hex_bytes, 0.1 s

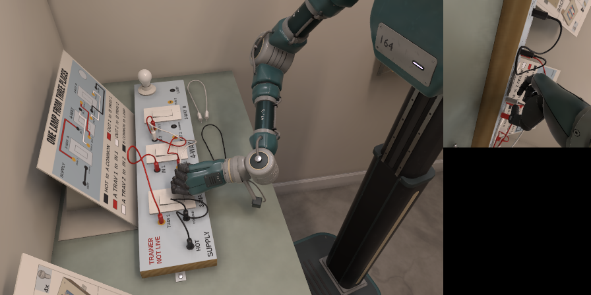R -99 725 594, -66 41 63, -71 -6 -70, 12, tips 17 28 107, 18 67 108, 6 43 74, -10 40 64, -22 39 59. Base. Camera 787, 1 72 69, 100 -1 0

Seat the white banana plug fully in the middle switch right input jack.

7F17F276680486C802DFA800800800800800800800800800800800811800800800800800800
